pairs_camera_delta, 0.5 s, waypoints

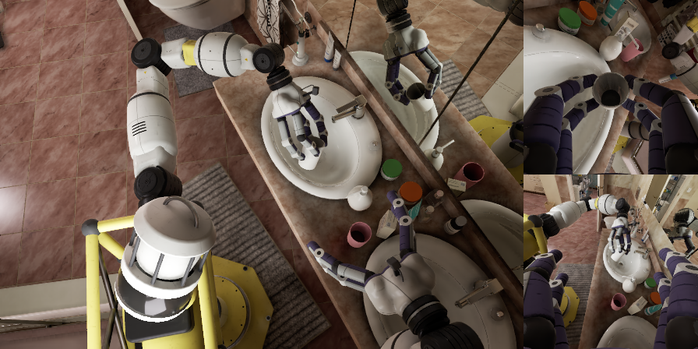R 240 138 1011, -37 -58 72, 84 -54 -1, 202, tips 29 -117 235, 29 116 235, -29 116 235, -29 -116 235. L 175 -94 1403, 45 85 27, -45 48 -76, 52, tips 30 39 234, 29 -39 234, -29 -38 234, -29 39 234. Camera 2204, -7 -36 -93

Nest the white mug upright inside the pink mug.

R: position x=+0 y=+0 z=+0 rotation rx=+0.0 ry=+0.0 rz=+0.0 | L: position x=+6 y=+93 z=-91 rotation rx=+9.8 ry=+11.4 rz=+5.7 grip=-14 thumb thumb_x=+0 thumb_y=-10 thumb_z=-2 index index_x=+0 index_y=+17 index_z=-5 middle middle_x=+0 middle_y=+16 middle_z=-5 ring ring_x=+0 ring_y=-16 ring_z=-5
